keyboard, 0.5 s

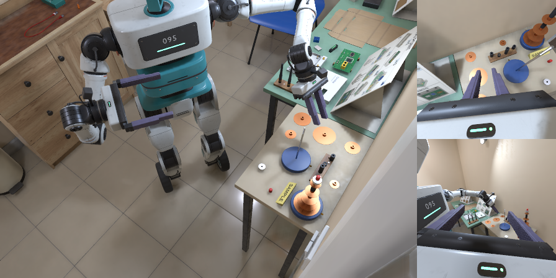R -190 678 641, 94 7 33, 30 24 -92, 128. L 338 936 726, 35 84 -42, -77 0 -64, 32. Base. Camera 1074, -6 82 57, 100 8 0

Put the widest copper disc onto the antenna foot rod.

L> d47 f82 w16 k1 q1
